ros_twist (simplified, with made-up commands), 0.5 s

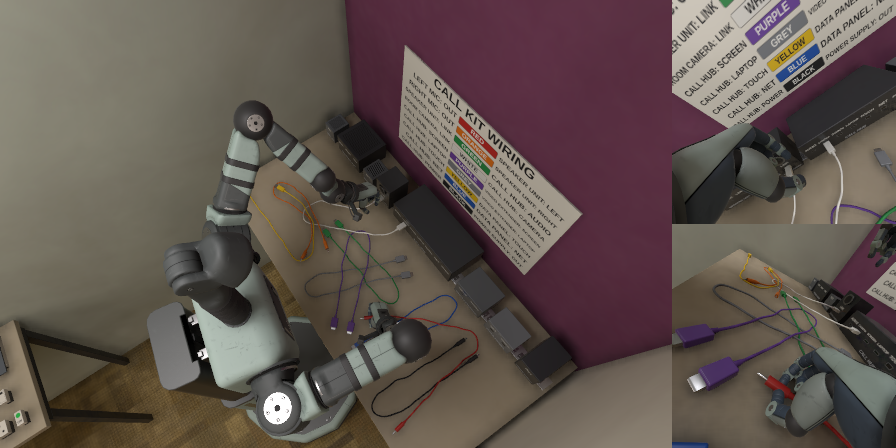R 348 -23 -3, -28 12 -95, 37 93 0, 2, tips 15 28 90, 16 45 91, 6 38 52, -8 36 47. L 479 235 205, 7 -19 -98, -94 -35 0, 14, tips 13 -20 104, 13 -59 106, 5 -36 63, -9 -34 55. Base. Camera 238 -322 1411, 9 41 -91, 91 -39 -9

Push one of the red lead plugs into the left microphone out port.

right_twist: {linear: {x: 0.002, y: 0.000, z: 0.007}, angular: {x: 0.00, y: 0.00, z: 0.00}}
right_gripper: {position: 0.000}
right_thumb: {thumb_x: 0.000, thumb_y: 0.000, thumb_z: 0.000}
right_index: {index_x: 0.000, index_y: 0.000, index_z: 0.000}
right_middle: {middle_x: 0.000, middle_y: 0.000, middle_z: 0.000}
right_ring: {ring_x: 0.000, ring_y: 0.000, ring_z: 0.000}
left_twist: {linear: {x: 0.000, y: 0.000, z: 0.000}, angular: {x: 0.00, y: 0.00, z: 0.00}}
left_gripper: {position: 0.014}
left_thumb: {thumb_x: 0.000, thumb_y: 0.000, thumb_z: 0.000}
left_index: {index_x: 0.000, index_y: 0.000, index_z: 0.000}
left_middle: {middle_x: 0.000, middle_y: 0.000, middle_z: 0.000}
left_ring: {ring_x: 0.000, ring_y: 0.000, ring_z: 0.000}
cmd_vel: {linear: {x: 0.000, y: 0.000}, angular: {z: 0.000}}
